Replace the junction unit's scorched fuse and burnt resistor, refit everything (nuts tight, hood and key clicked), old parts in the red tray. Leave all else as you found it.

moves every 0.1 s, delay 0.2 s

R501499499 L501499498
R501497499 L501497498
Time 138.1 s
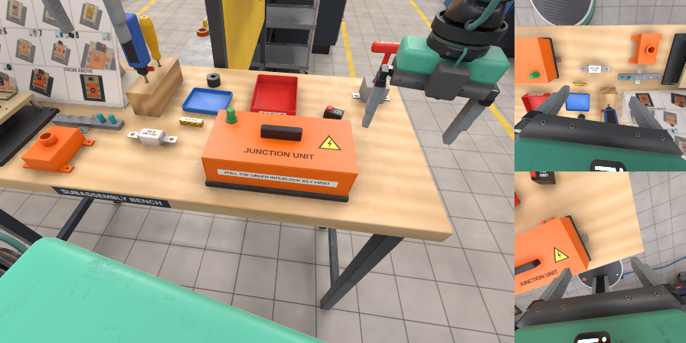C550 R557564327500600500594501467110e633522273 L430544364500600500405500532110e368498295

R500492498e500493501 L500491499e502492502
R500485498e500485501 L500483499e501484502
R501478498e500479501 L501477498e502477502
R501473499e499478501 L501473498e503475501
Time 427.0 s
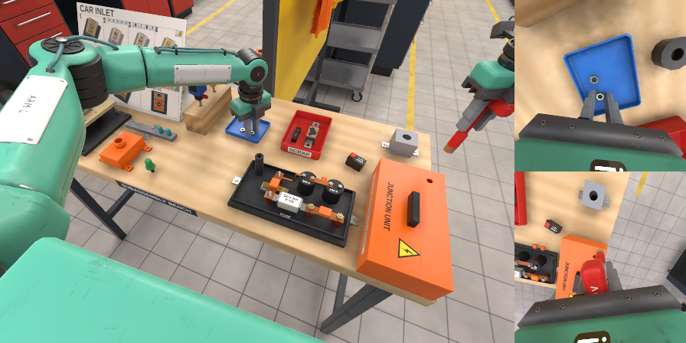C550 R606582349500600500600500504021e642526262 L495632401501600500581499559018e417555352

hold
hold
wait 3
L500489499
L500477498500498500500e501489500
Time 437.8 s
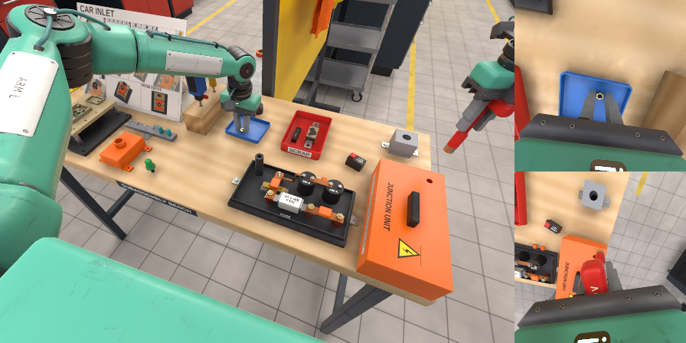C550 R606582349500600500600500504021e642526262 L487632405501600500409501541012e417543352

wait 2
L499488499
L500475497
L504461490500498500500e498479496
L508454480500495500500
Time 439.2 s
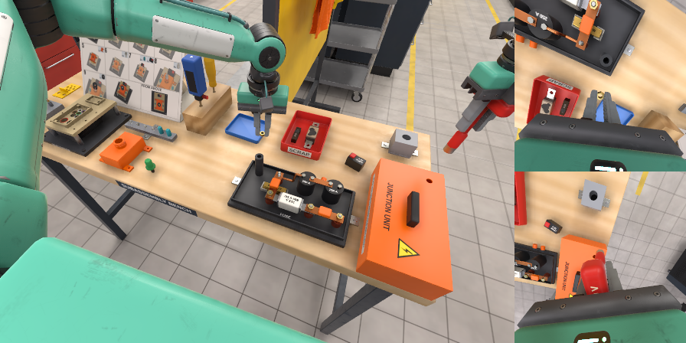C550 R606582349500600500600500504021e641526262 L504608371500600501401500511012e417524348

L516512464499489499500
L508515481499493500500e514503504
L502511494499496500500
hold
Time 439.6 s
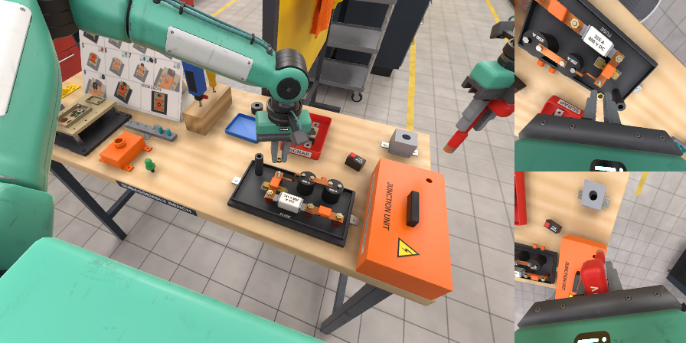C550 R606582349500600500600500504021e641526263 L513612353500600500400500494012e425521349

L498500499
hold
L499500499
L499506500
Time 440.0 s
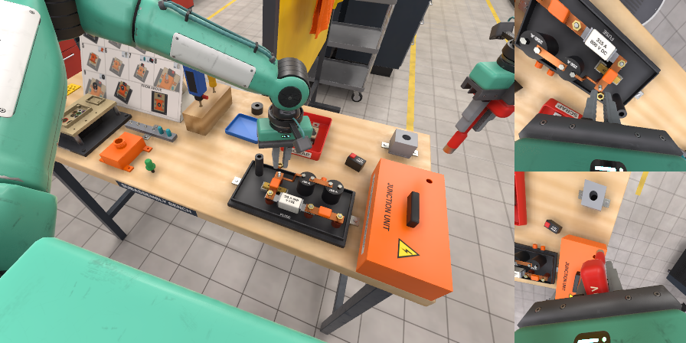C550 R606582349500600500600500504021e641526262 L513615352500600500400500492012e427522349

L499512499
L499512499
L499509499
L499507499
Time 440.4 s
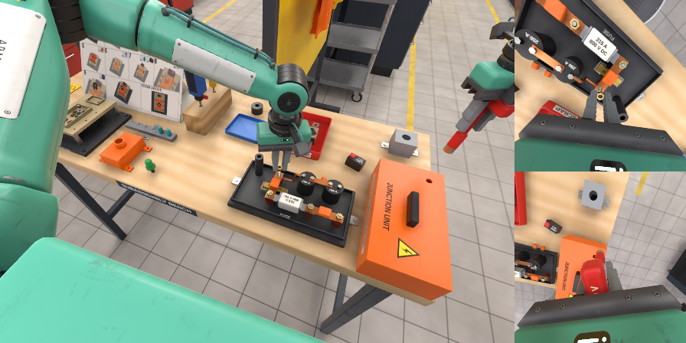C550 R606582349500600500600500504021e641526262 L513618352500600500400500492012e427524350

L499506499
L500503499
hold
hold
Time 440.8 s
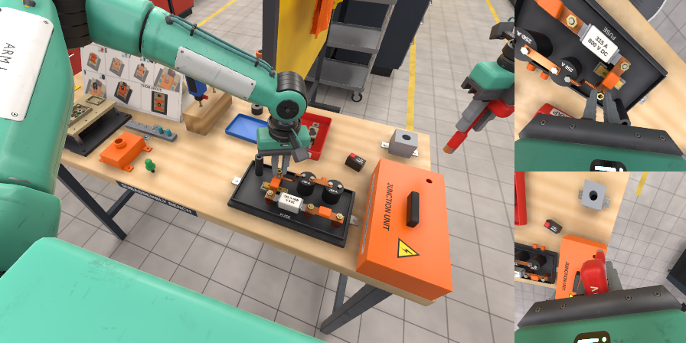C550 R606582349500600500600500504021e641526262 L513621352500600500400500492012e428526350

hold
L499502499500506500500
L499504499500515500500e502503501
L499503499500532500500e500504501
L499500499501548500500
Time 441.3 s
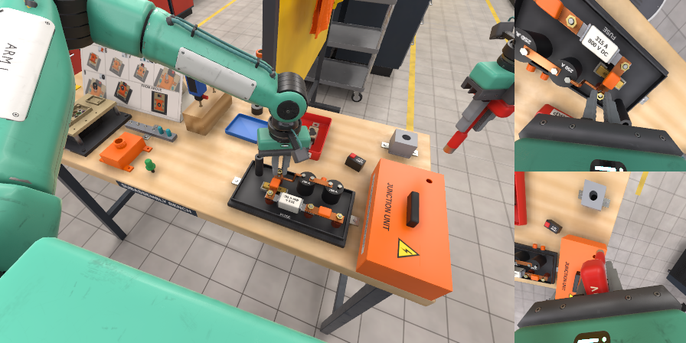C550 R606582349500600500600500504021e641526262 L513622352500600500400500495012e428526351

L499500499500556500500
L499500499500558500500e497511503
L499500499500558500500e498507502
L499500499500558500500
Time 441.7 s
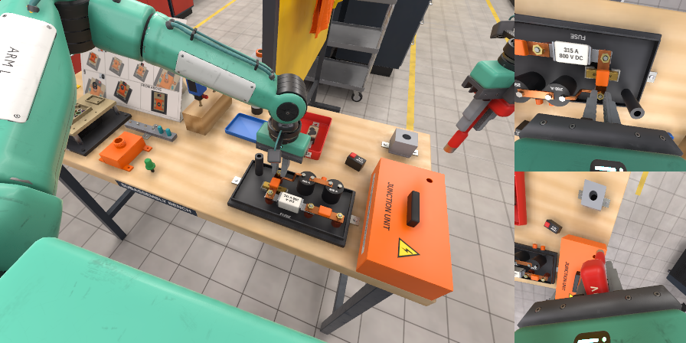C550 R606581349500600500600500504021e641526262 L513622352500600500416500554012e427529351

L499500499500558500500e498509502
L499500499500558500500e499508502
L499500500500558500500e499505501
L498500500500558500500
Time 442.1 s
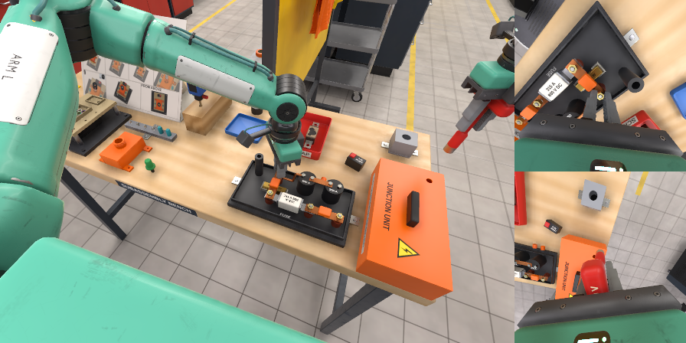C550 R606582349500600500600500504021e641526262 L513622352500600500484500599012e426532352

L498500500500558500500e499506501
L499500500500558500500
L499500500500558500500
L499500500500558500500e500505501
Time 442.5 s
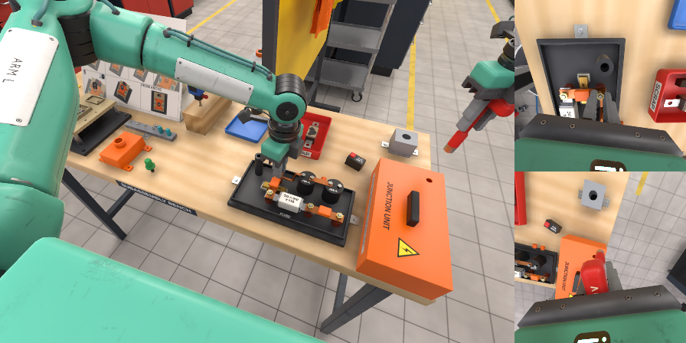C550 R606582349500600500600500504021e641526262 L513622352501600500564500577012e425534352

L499500500500558500500
L499500500500558500500
L499500500500558499500e499506501
L499500500500554499500
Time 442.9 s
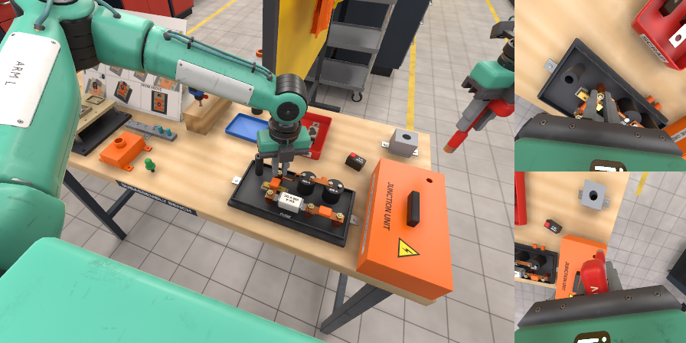C550 R606582349500600500600500504021e641526263 L513622352500600500600500503012e425536352

L499500500500535500500
hold
hold
hold
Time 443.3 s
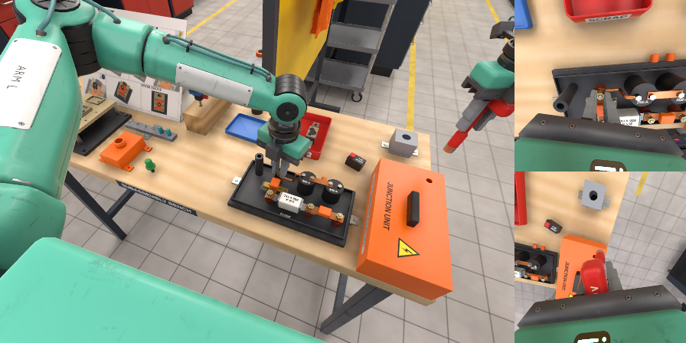C550 R606582349500600500600500504021e641526263 L513622352500600500577500437012e424538353

L499500500501500500510
L499500500501500500506
hold
hold
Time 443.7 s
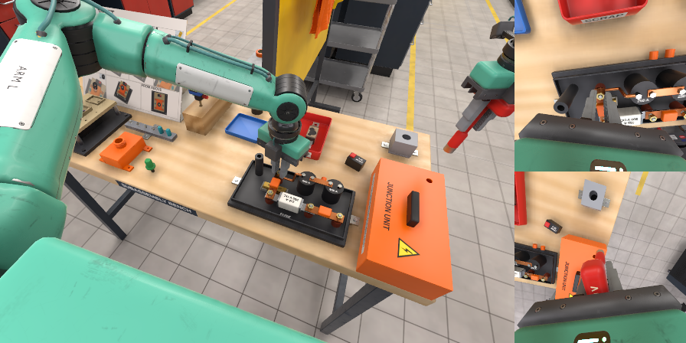C550 R606582349500600500600500504021e641526263 L513622352500600500576500435022e424538353

hold
hold
hold
L499487499
L497475500500498500500e496487497
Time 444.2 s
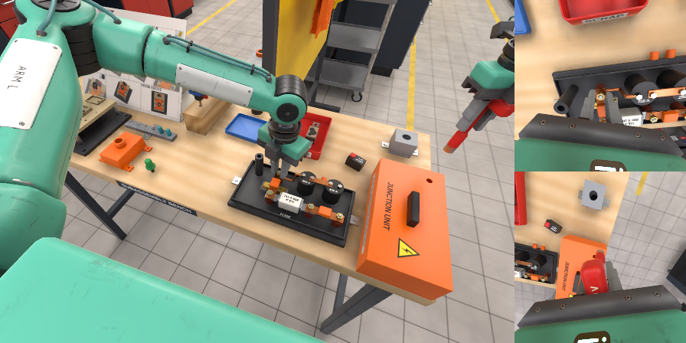C550 R606582349500600500600500504021e641526262 L513622352500600500576500435018e424538353

L486465501500488500500e483481493
R498499498 L471462503500476500516e468481489
R490500495500497500500 L453468505500462499500e453485483
R480501491500493500500 L440478507500452500500e444492479
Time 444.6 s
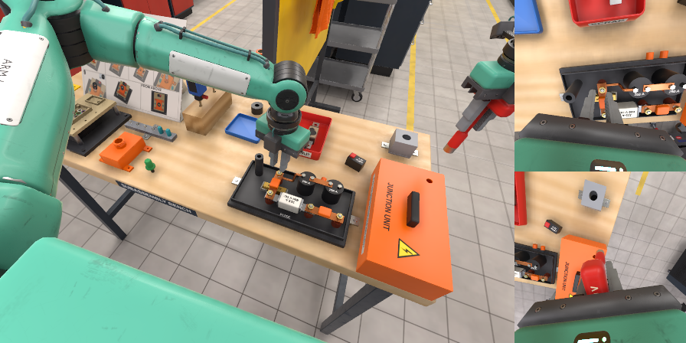C550 R606582349500600500600500504021e641526262 L511614352500600500580500440018e421533351

R466503484500487500500 L435485508499447500500e440496474
R456504479500483500500 L435485508499446500500e442500471
R451507476500481500500 L435485508500446501500e445503468
R448508475500480501500 L436485508500446501500e447506465
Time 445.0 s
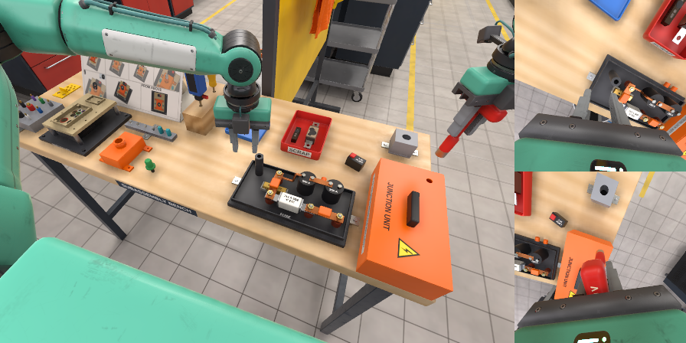C550 R599583346500600501599500515021e641526262 L489603356501600500600499501034e398528342

R447508474500479501500 L439486507499449501500e454508465
R447507474500479500500 L445487506499454501500e461510468
R447508474500479500500 L458490505500465501500e473509476
R448508474499480501500 L473494504500477501500
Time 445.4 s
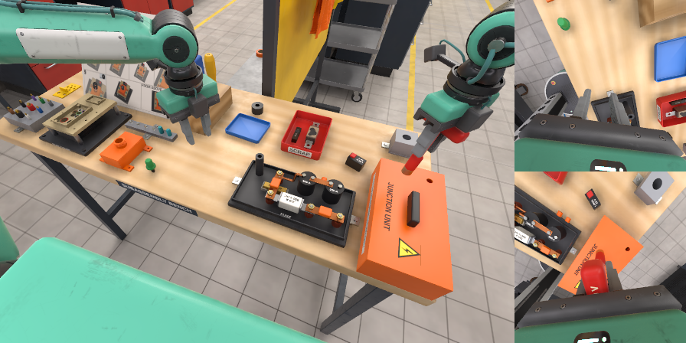C550 R578587336500600501591500542021e640525266 L462597360501600500571499571034e375531327

R451508475499481501500 L487497502500488501500
R456507477500482501500
R466505482500486501500
R478502488500491501500e488499512
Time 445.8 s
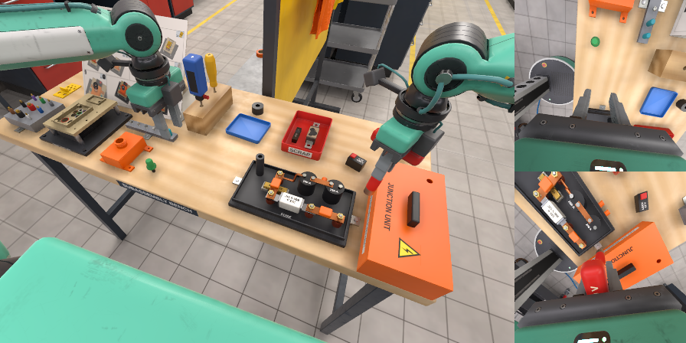C550 R556591326500600500574500567021e633525275 L450595362501600500540500592034e366534319

R489501493500495500500e494498506
Re498499502
hold
hold
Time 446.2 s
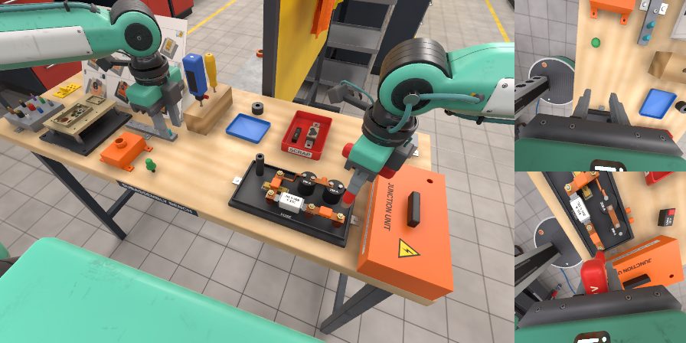C550 R545592321500600500563500578021e628524280 L450595362501600500539500592034e367534319

hold
hold
R502499498 L501499498
hold
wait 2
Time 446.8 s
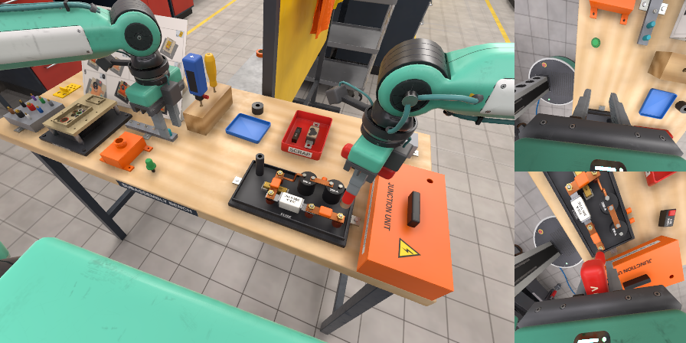C550 R545592321500600500563500578021e628524280 L450595362501600500539500592034e366534319

hold
R501505498
R501512498
R501517498
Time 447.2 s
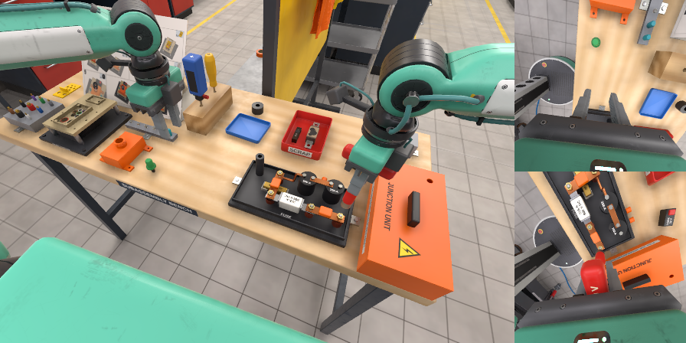C550 R545593321500600500563500578021e628524280 L450595362501600500539500592034e366534319

R501518499
R501517499
R501515498
R500511498
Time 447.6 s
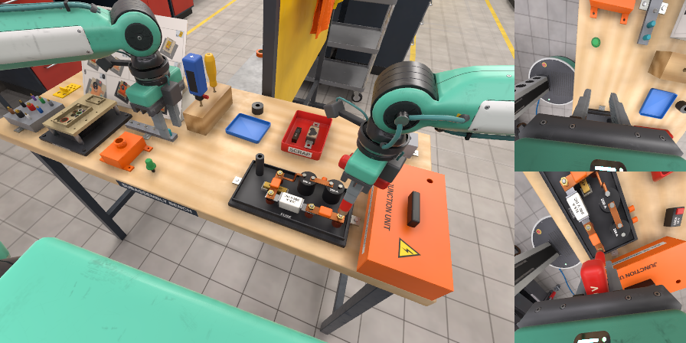C550 R545600320500600500563500578021e628528281 L450595362501600500539500592034e366534319

R500508499
Re499499501
hold
R501498498
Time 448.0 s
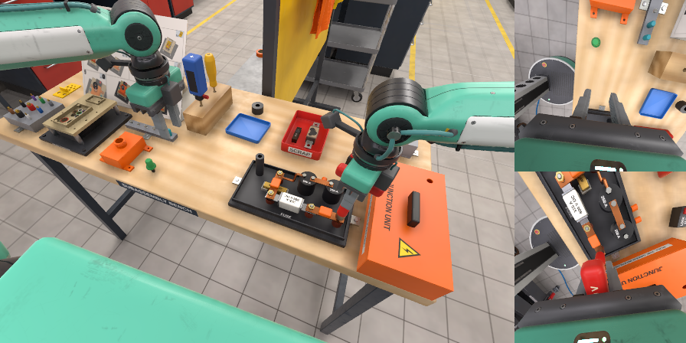C550 R545605320500600500563500578021e628531283 L450595362501600500539500592034e366534319

R501499498
hold
hold
R500499498500525500500
R500499498500549500500
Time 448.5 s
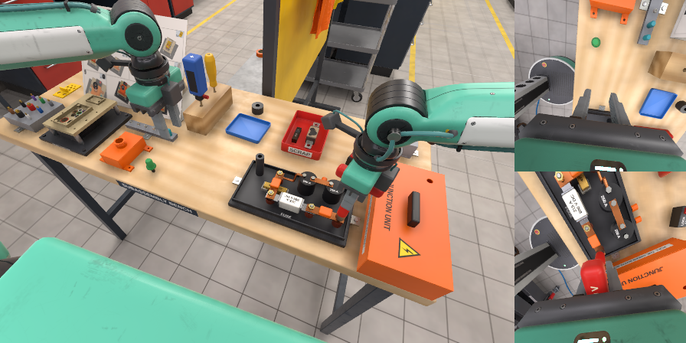C550 R546605320500600500563500578021e628530283 L450595362501600500539500592034e366534319

R499499498500558500500e496492501
R499499498500559500500
R499499498500559500500e495491501
R499499498500559500500
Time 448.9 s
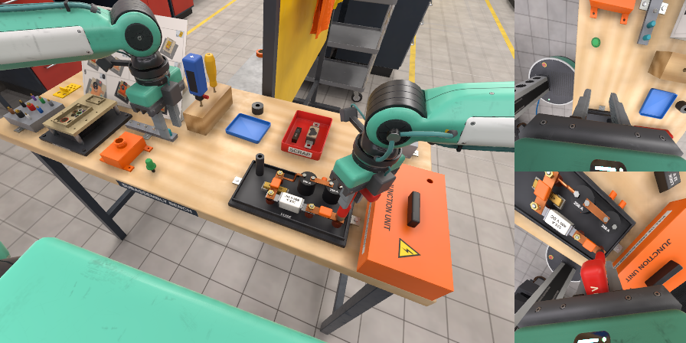C550 R545605320500600500595500533021e627528283 L450595362501600500539500592034e366534319

R500499499500559500500e495489500
R500499499500559501500
R500498499500559500500e495489500
R500498499500559500500
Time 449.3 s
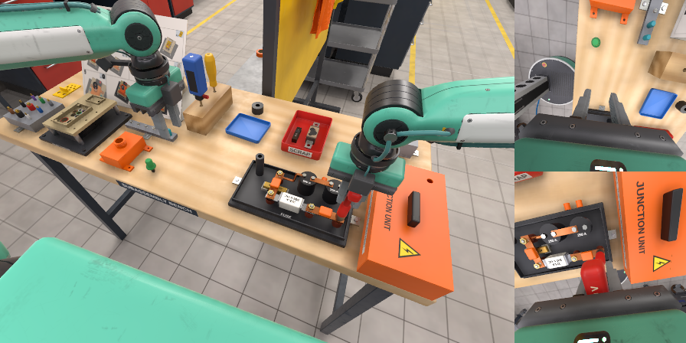C550 R545605320500600500586500449021e625524283 L450594362501600500539500592034e366534319

R500499499500560500500e494488500
R500499499500560500500
R501499499500559500500e492487500
R501499499499559500500
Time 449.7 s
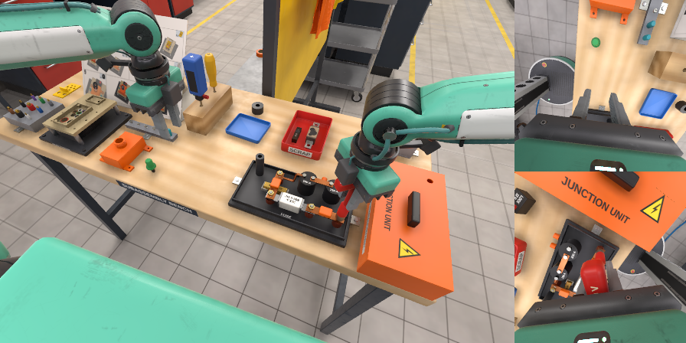C550 R544605321500600500517500401021e623519282 L450595362501600500539500592034e366534319

R501499499499559500500
R501498499500559499500e491486499
R502498499500559499500
R502498498500559500500e490484498
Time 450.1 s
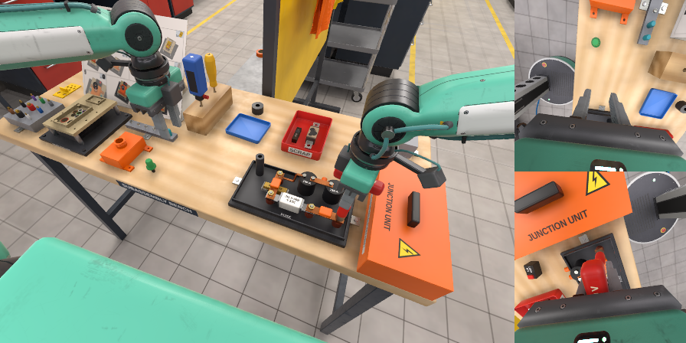C550 R544606321499600500436500423021e621514282 L450595362501600500539500592034e367534319

R502499498500559500500
R502499498499559500500
R502499498499560499500e486482499
R502499497499560499500
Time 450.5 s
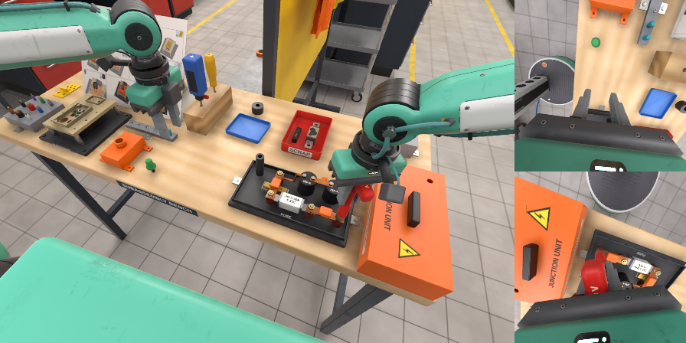C550 R545606322499600501400499510021e616506280 L450595362501600500539500592034e366534319

R502498497500559499500
R502498497500559499500e481479497
R502499497499559500500
R501498497499555500500
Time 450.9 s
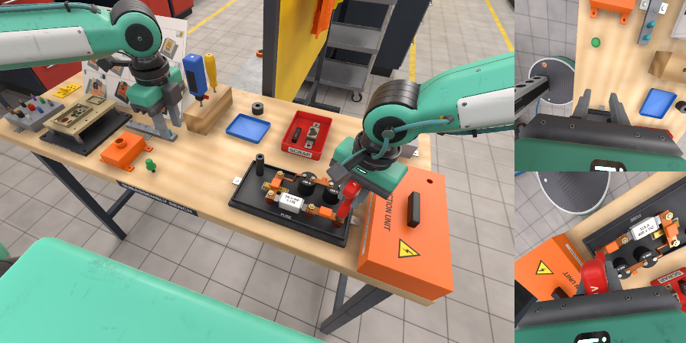C550 R545606321499600500435499576021e611499279 L450595362501600500539500592034e367534319

R501493497499535499500
R501488498500509499500
R501491498500478500500
R501496499500453500500
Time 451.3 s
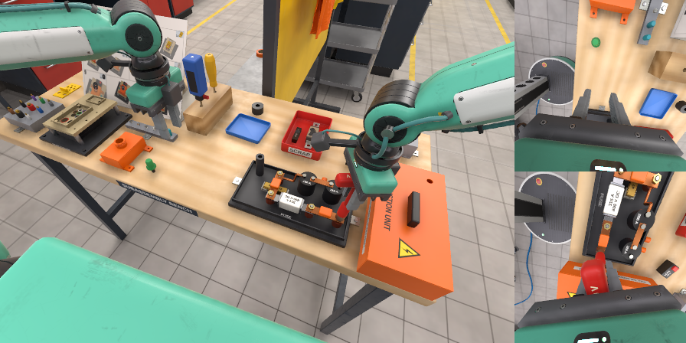C550 R546605321499600500502500600021e604491277 L450595362501600500539500592034e367534319

R501499501500441500500
R500499501500439501500e517523506
R498499500500440501500
R498499499500440501500
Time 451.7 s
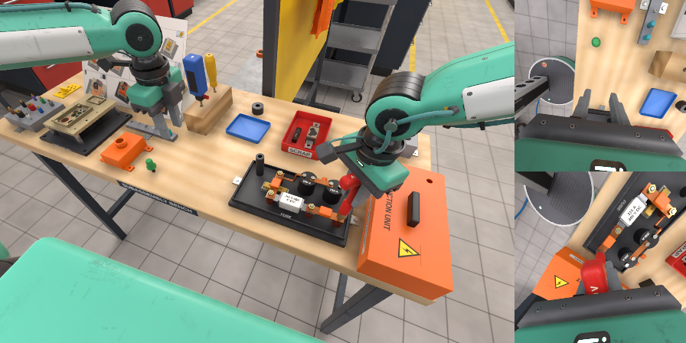C550 R546603321500600500449500586021e611497278 L450595362501600500539500592034e367534319

R499499499501439500500
R500499499501439500500e511519504
R499499498500439500500
R499499498500440501500
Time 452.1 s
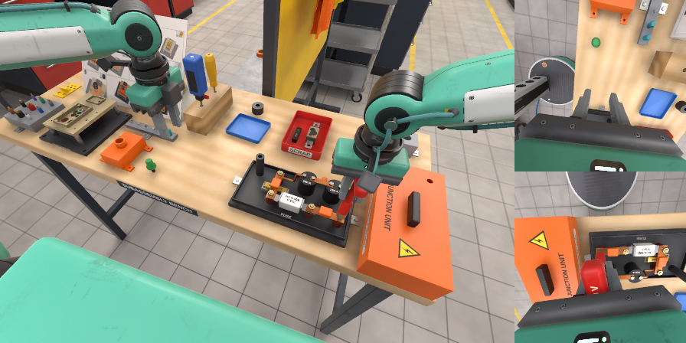C550 R545603322500600500401500515021e617506280 L450595362501600500539500592034e367534319

R499499498500440501500e508518504
R500499498500439500500
R500499498500439500500e506514503
R500499497500440500500
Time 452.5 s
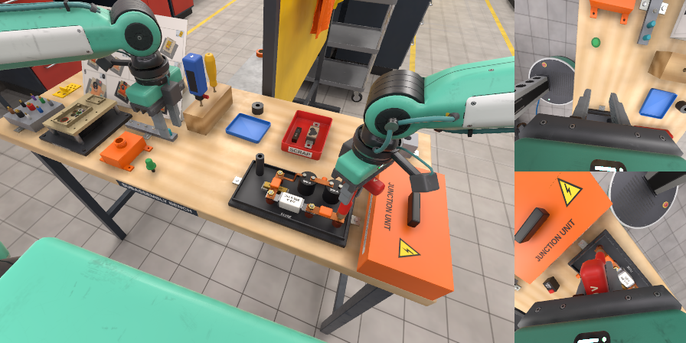C550 R545603321500600500426500433021e621513281 L450594362501600500539500592034e366534319

R500499497500440501500
R500499497500439500500e506514502
R501499497500439500500
R501499498500439500500e505511501
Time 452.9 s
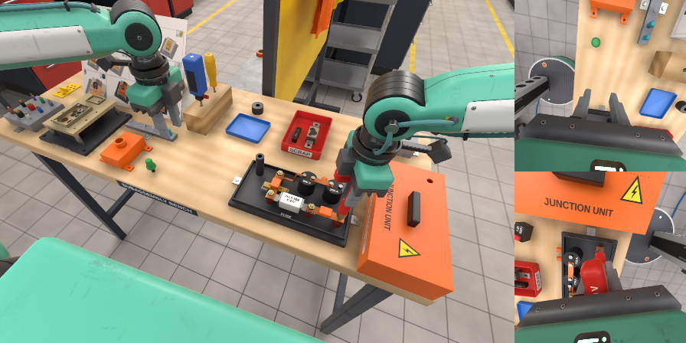C550 R544603321500600500505500400021e624519282 L450595362501600500539500592034e367534319

R502499498500439500500
R502499498500439500500e504511501
R502499498500439500500
R502499499500439500500
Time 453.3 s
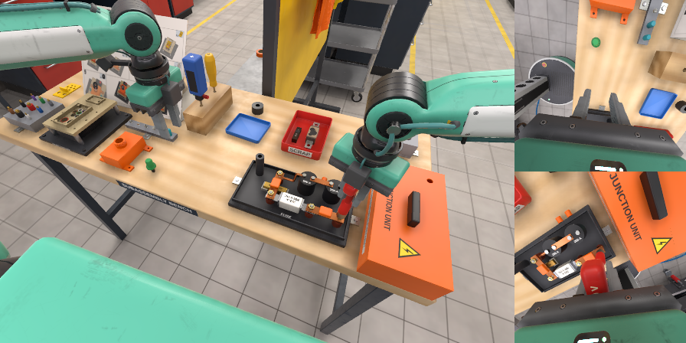C550 R545603320500600500587500451021e627525282 L450594362501600500539500592034e367534319

R502499499500440500500e504510500
R501499499500444500500
R501501499500464500500
R501504499500486500500
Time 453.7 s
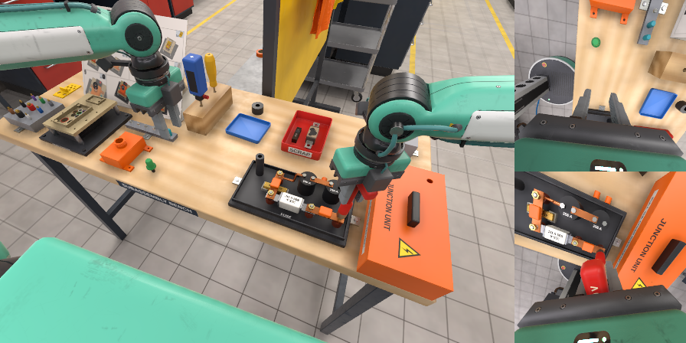C550 R545603320500600500593500536021e628529282 L450595362501600500539500592034e366534319

R501505499
R500505498
R500503498
hold
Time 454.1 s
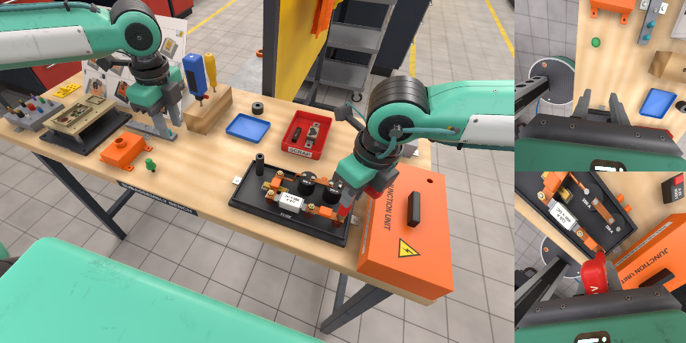C550 R545604320500600500583500555021e629531283 L450594362501600500539500592034e366534319

hold
R501499498500499500500
hold
R500499499500500500500
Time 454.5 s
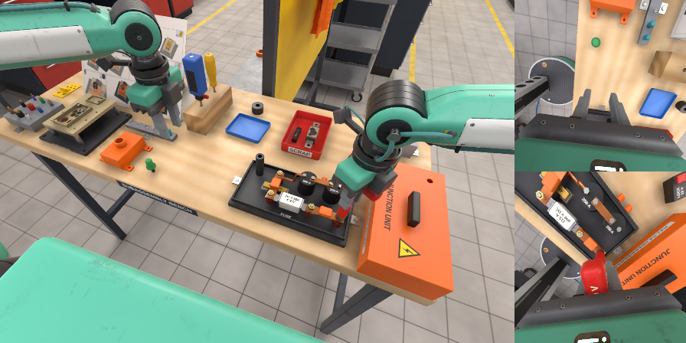C550 R545605320500600500583500555021e629532283 L450594362501600500539500592034e366534319

R500499499500504500500
R500499498500525500500e497495501
R500499498500547500500
R499498498500558500500e496491501
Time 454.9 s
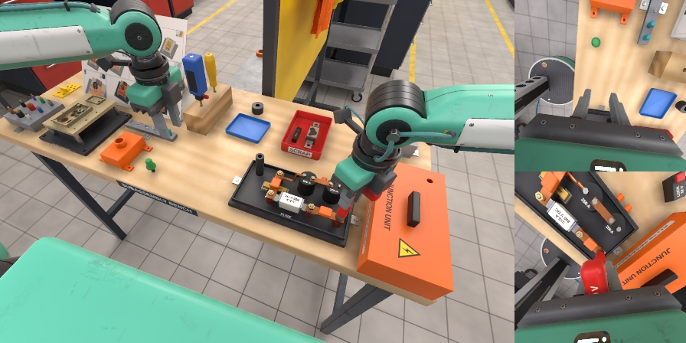C550 R545606320500600500586500551021e628532283 L450594362501600500539500592034e366534319

R499498498500561500500
R499499498500561500500e495491501
R499499499500561500500
R500499499500561500500e495492501
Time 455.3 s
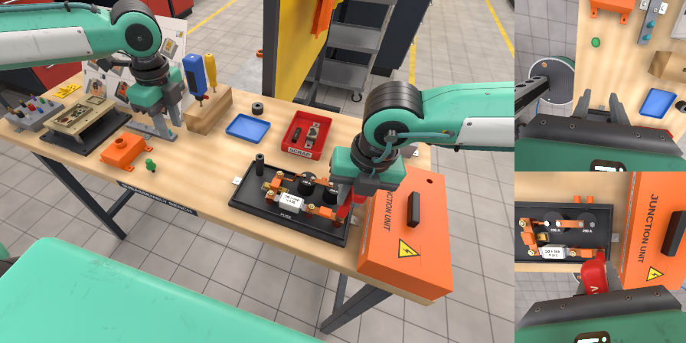C550 R545606320500600501595500469021e627528283 L450595362501600500539500592034e366534319

R500499499500561501500e495490500
R500499499500561501500
R500499499500561500500e495489500
R500499499500561500500
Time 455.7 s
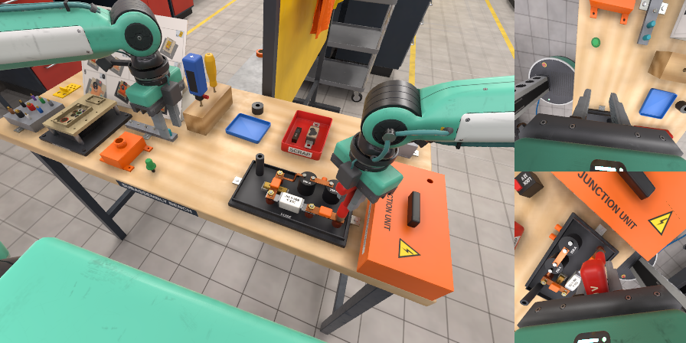C550 R544606321500600500536500407021e625524283 L450595362501600500539500592034e366534319

R501499499500561500500e494489500
R501498499500560500500
R501498499500560500500e494488499
R502498499500561500500
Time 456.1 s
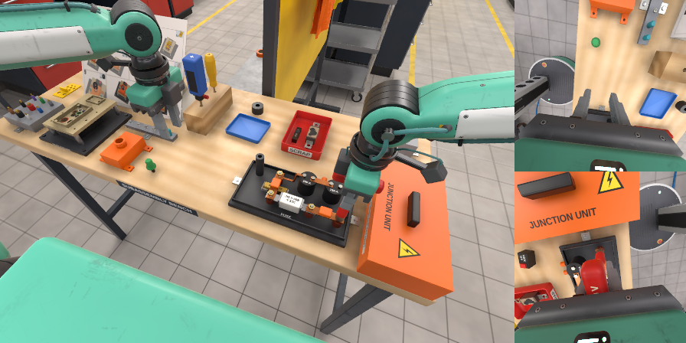C550 R544606321500600500441500419021e622518283 L450595362501600500539500592034e367534319

R502499499500561500500e492487499
R502499498500561500500
R502499498499561500500e490484498
R502498498499561500500
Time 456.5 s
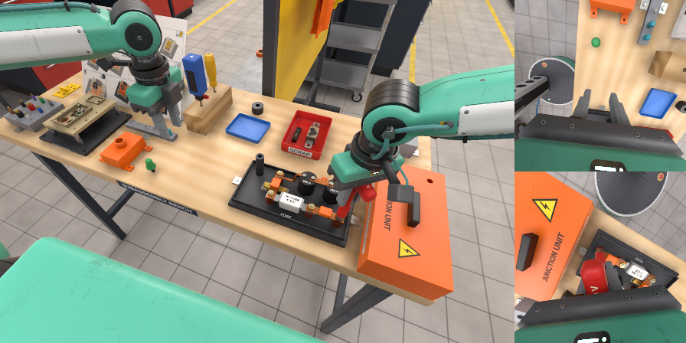C550 R545606322499600500400499495021e620512282 L450595362501600500539500592034e366534319

R502498497499561499500
R502498497500561499500e487482499
R502499497500560499500
R501499497499560500500e483480498
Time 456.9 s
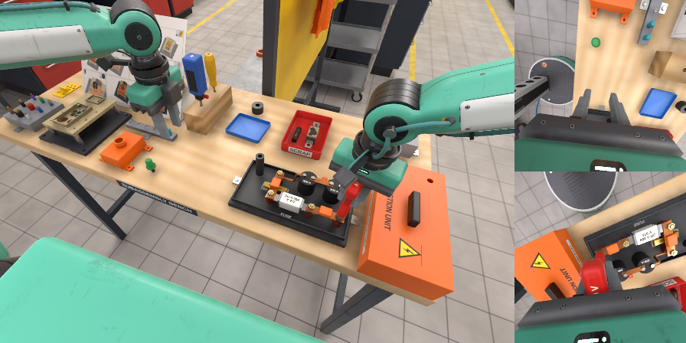C550 R545606321499600500426499567021e617506280 L450594362501600500539500592034e366534319

R501498497499557500500
R501493497499537499500
R501488498500510499500
R501490499500477500500
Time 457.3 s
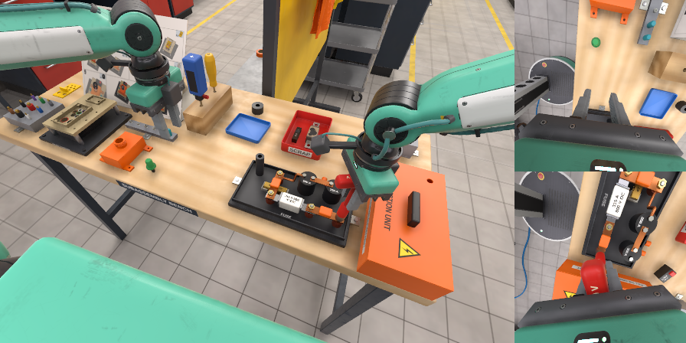C550 R546606321499600500499500600021e610498279 L450595362501600500539500592034e367534319

R501496500500453501500
R501500500500441500500
R500500500500439500500
R498499500500439500500
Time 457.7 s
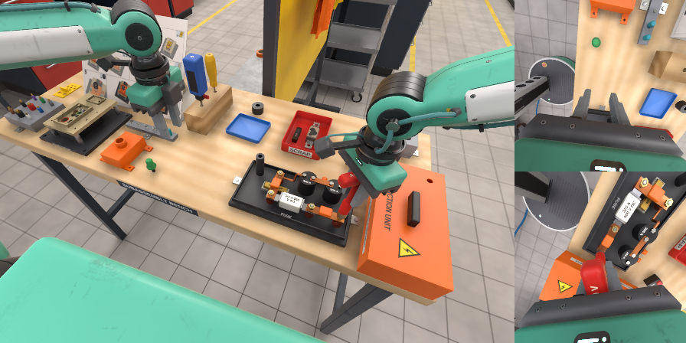C550 R546603321499600500460500592021e613499278 L450594362501600500539500592034e367534319

R498498499500440501500e510519505
R499498499500440501500
R500499499501439501500
R500500499501439500500e507517504
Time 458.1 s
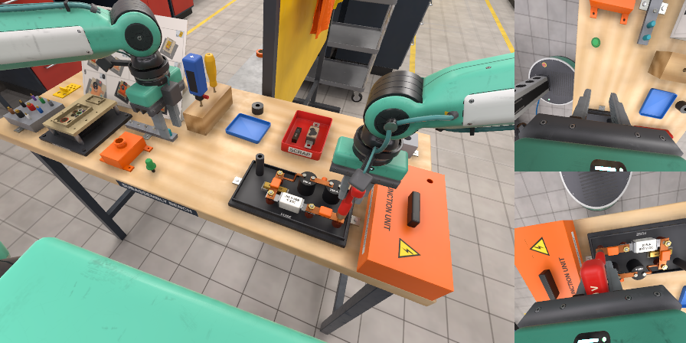C550 R545603321500600499404500526021e618508280 L450595362501600500539500592034e367534319

R499499498500440500500
R499498498500440500500e505514503
R499499497500439501500
R500499497500439501500
